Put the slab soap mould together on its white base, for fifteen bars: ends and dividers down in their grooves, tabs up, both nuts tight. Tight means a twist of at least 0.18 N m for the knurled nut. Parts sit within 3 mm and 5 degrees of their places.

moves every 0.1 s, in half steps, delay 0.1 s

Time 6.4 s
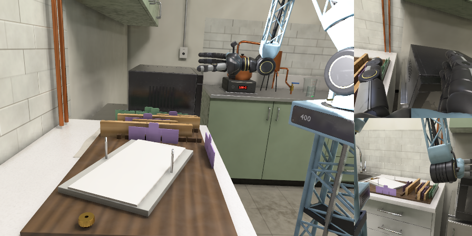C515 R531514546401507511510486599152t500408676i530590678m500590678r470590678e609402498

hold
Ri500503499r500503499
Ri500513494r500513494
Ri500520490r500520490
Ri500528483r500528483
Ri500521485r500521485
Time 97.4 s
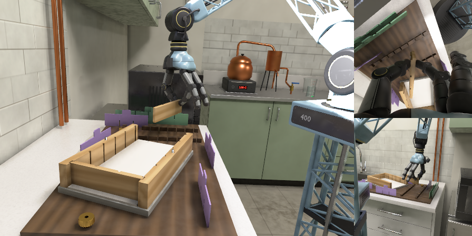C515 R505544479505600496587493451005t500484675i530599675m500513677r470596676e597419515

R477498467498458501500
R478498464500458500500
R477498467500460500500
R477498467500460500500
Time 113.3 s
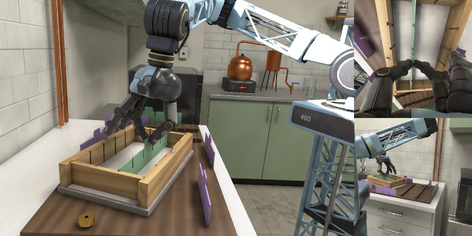C515 R488552399489599503406488531000t500489675i530598676m500509677r470595676e540459501

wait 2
R500502500t500516492m500474486
Rt500506498m500490496
Rt500499500m500500501
Rm500501500
Rt500499500
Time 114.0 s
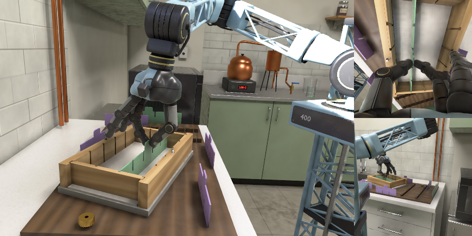C515 R488553399489599503406488531000t500488675i530598676m500510678r470595676e539460501

Rt500499500m500500499
Rt500497500m500502499
Rt500495499m500504499
hold
Rt500497500i500510494m500503500r500511494
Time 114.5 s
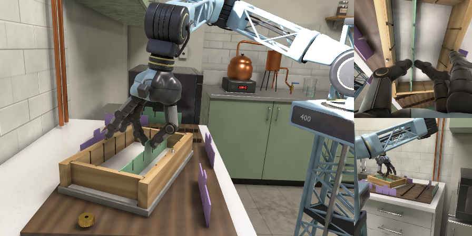C515 R488554399489599503406488531004t500485675i530598676m500513677r470595676e539460501

R500496500t500498501i500515491m500502501r500517491
R500480500i500516490r500517490e503498505
R500466500i500515490r500515490e508488504
R500472500i500512491r500513490e512470496
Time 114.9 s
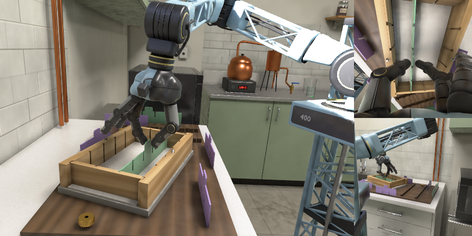C515 R488553399489599503406488531011t500482675i530611668m500516678r470610668e540460501

R500488500i500508493r500510492e517452486
R500498500i500505496r500506495e518446480
Rr500503497e517446479
Re517448479
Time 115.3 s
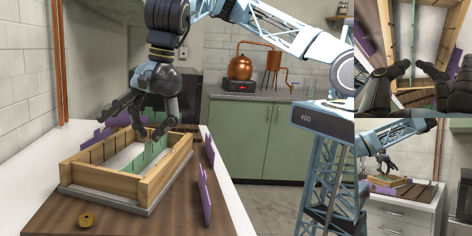C515 R488549399489599503406488531011t500482675i530623658m500516678r470623658e542452498

Ri500501499r500501499e517450476
Re519452475
Rr500501500e519452475
Re518454473
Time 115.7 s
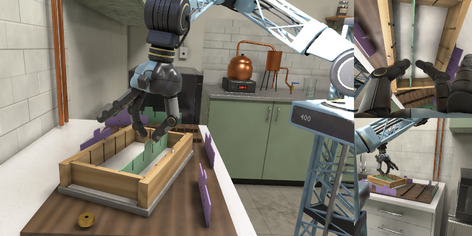C515 R488549399489599503406488531011t500482675i530623659m500516678r470624657e546442493

Re518456473
Re518458470
Re518458470
Re517460469
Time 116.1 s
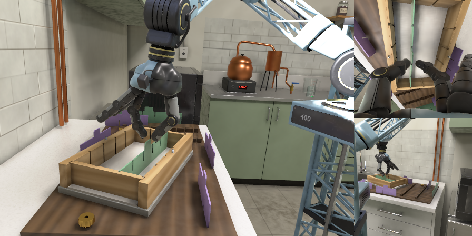C515 R488549399489599503406488531011t500482675i530623659m500516678r470625657e549433487

Re517460469
R500500500e518462466
Re519464467
Re517468469
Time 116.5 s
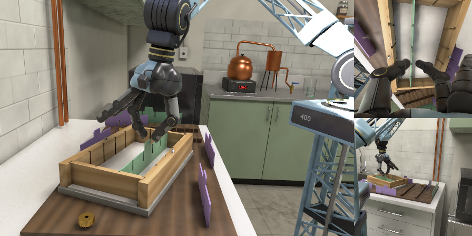C515 R488549399489599503406488531011t500482675i530623659m500516678r470625657e552425481

Re516468467
Re516470467
R499490513498504501500t500499500m500501500e526470482
R496472537495512503500e544468511
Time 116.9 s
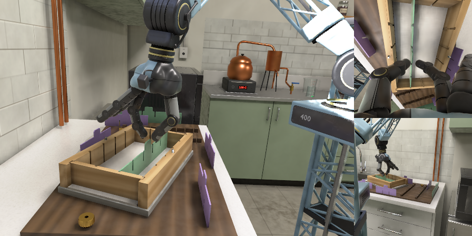C515 R488549399489599503406488531011t500482675i530623659m500516678r470625657e556419474

R495466569490520507500e561468538
R493478592486528507500e565472555
R491494606484532509500e564480558
R489502610484534509500e563484556
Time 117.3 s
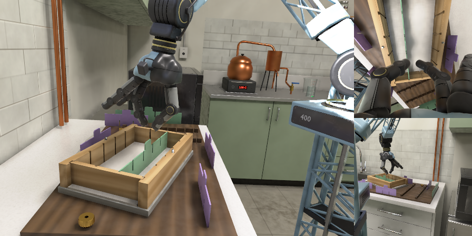C515 R487544410485599499411487544013t500481675i530623659m500517678r470625657e566413479

R490502609484532511500
R492500608484532511500
R490500609485534510500
R490500609485534510500
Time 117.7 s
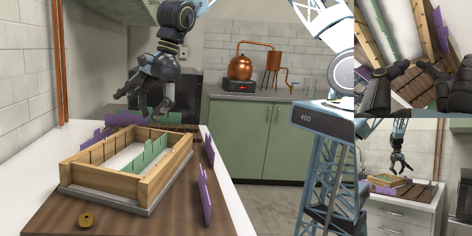C515 R485544432477597492424487564013t500481675i530623659m500517678r470625657e579410490

R489500607485534510500e551496538
R491500606486532512500e549494529
R489500607489534515500
R492502608491534516500
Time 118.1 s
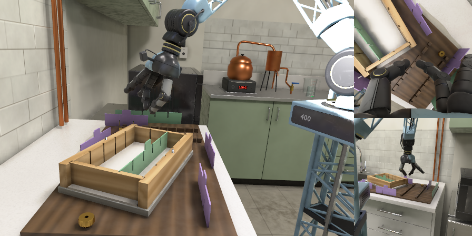C515 R482544454468594489442490581013t500481675i530623659m500517678r470625657e589409498

R491500606493534517500
R493502605495532518500
R493502605495532518500
R493500605495534518500e507478468
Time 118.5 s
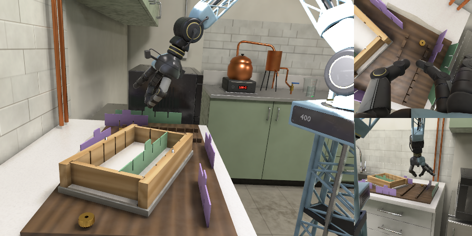C515 R480544475455589492464490593013t500481675i530623659m500517678r470625657e597407500

R491500606494534519500e495478462
R490500604495534518500
R490508595496532515500
R493522578496526512500
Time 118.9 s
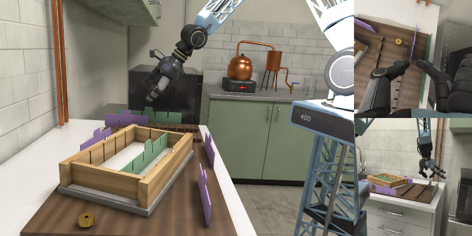C515 R478545497444583500487491599013t500481675i530623659m500517678r470625657e597404495

R494532558498520511500
R496538537500512507500e442504458
R497534517e451508471
R500524507e469506483
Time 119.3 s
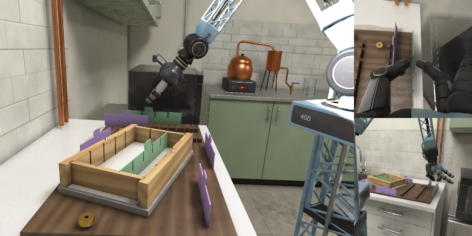C515 R477550510438578506502494600013t500481675i530623659m500517678r470625657e588404488

Re484500484
hold
R502498499500502500500
hold
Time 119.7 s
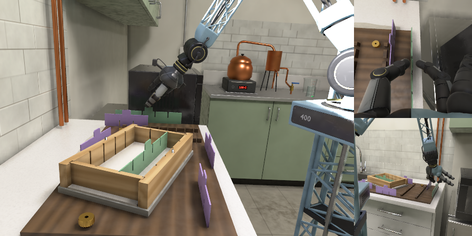C515 R477553510438578507502493600013t500481675i530623659m500517678r470625657e584405486

hold
R499510498
R499522498501500502500
R497528499
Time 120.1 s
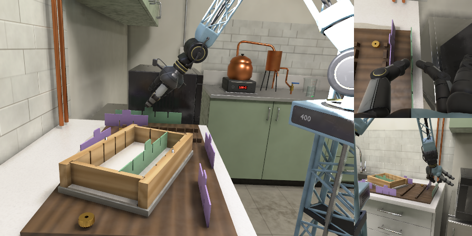C515 R477554511438578507503493600013t500481675i530623659m500517678r470625657e583405486

R500526500501502502500
R501518502
R502510499
hold
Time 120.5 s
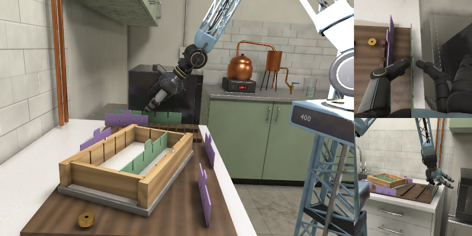C515 R476559510437578508504493600013t500481675i530623659m500517678r470625657e577407483

hold
Rt500503500m500496500
Rt500504500
Rm500496500
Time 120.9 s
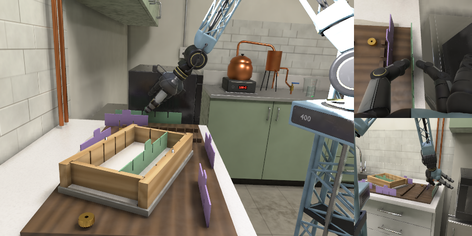C515 R476559510437578508504493600012t500481675i530623659m500517678r470625657e577407483

Rt500504500m500495500
Rt500504500
Rt500504500m500495500
Rt500504500m500495500
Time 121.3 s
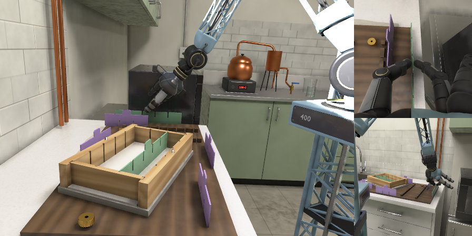C515 R476559510437578508504493600002t500486675i530623659m500511678r470625657e577407483

Rt500505498i500501499m500491496r500499501
Rt500513493i500498502m500478488r500496504
Rt500521488i500494505m500467479r500492507
R500494500t500522488i500491507m500467479r500491507
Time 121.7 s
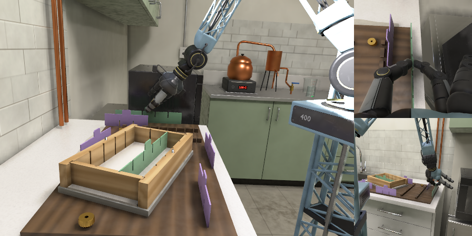C515 R476559510437578508504493600000t500488675i530621660m500508677r470622659e577407483

R500488500t500522489i500491507m500466480r500492507
R500478500i500494504r500492506e522490507
R500470500i500497502r500492505e530488508
R500456500r500492505e542482508
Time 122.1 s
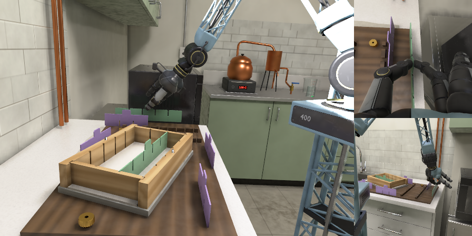C515 R476556510438578508504493600000t500489675i530608670m500508677r470612667e579406483

R500444500e553478510
R500444500r500493504e555480516
R501454502
R500472500
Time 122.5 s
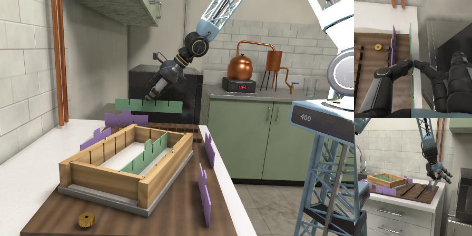C515 R477546510438578509504492600000t500489675i530606672m500508677r470603673e588402484

Ri500502499r500496502
hold
hold
Rr500498501
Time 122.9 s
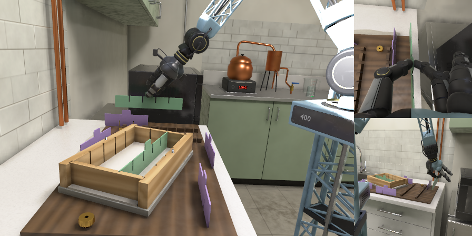C515 R476544510438578508504493600000t500489675i530607671m500508677r470599675e592401486

R501494497500498500500
R500478493
R499462488500496500500
R500458461500486500500
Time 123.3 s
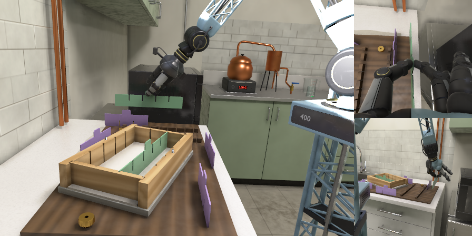C515 R476541510438578508503493600000t500489675i530608671m500508677r470598676e594401487

R499468432500476500500
R498482406501468502500
R497492390499464503500
R498500382498462501500e518532561
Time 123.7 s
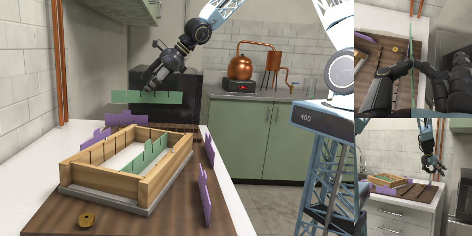C515 R476535495437578498487491599000t500489675i530608671m500508677r470597676e603402495

R499502386498462501500e511542568
R498502382500460500500e501548572
R497500383500460500500e494556575
R498500385497460499500e483562573
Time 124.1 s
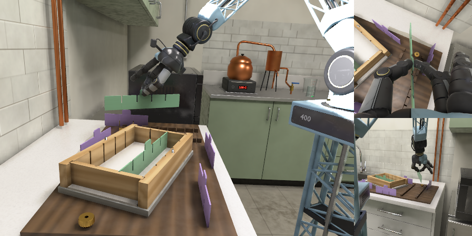C515 R476535471439578483461491592000t500489675i530608671m500508677r470597676e605408505

R497502383497460499500e473568570
R496500381498460501500e462572565
R497500383498462501500
R498500385498462501500
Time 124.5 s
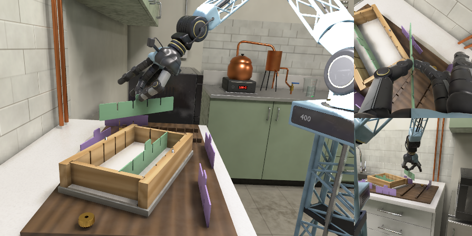C515 R475535448446577467438491578000t500489675i530608671m500508677r470597676e600419517

R497502383500462500500
R497502383500462500500e426574527
R497500383498462501500e422574518
R497498390498462501500e421572509
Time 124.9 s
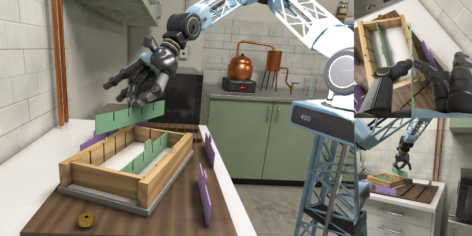C515 R475535424457578454420490559000t500489675i530608671m500508677r470597676e587433524

R497500397500466500500
R497508419500474500500
R500520444498482501500
R501518473497490499500
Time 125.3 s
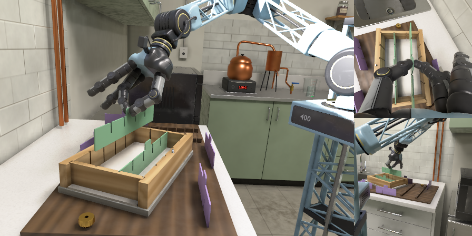C515 R474536405467578446409490541000t500489675i530608671m500508677r470597676e572445524

R500510490
R499500498500500500500
hold
hold
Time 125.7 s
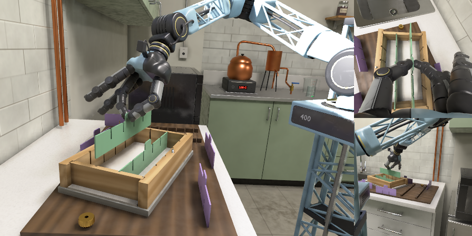C515 R474538403469577445408490538000t500489675i530608671m500508677r470597676e568449524

R502510499
R502516499502502499500
R502518499
R500512500
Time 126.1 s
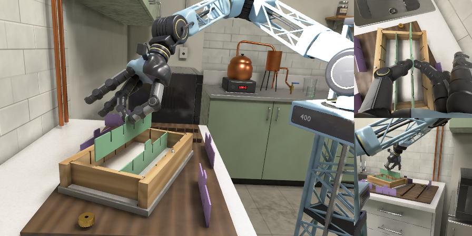C515 R474540403469578445408491539000t500489675i530608671m500508677r470597676e568449523

R500510500
R500510500
R501512497
R502512499
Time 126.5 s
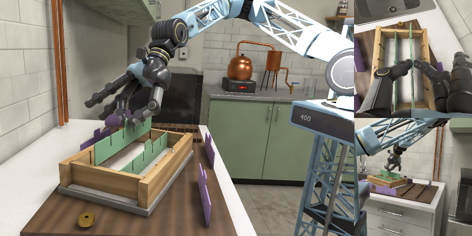C515 R474543403469578445408491539000t500489675i530608671m500508677r470597676e567449523

hold
hold
hold
R500518500e494498495
R500536500e488504494
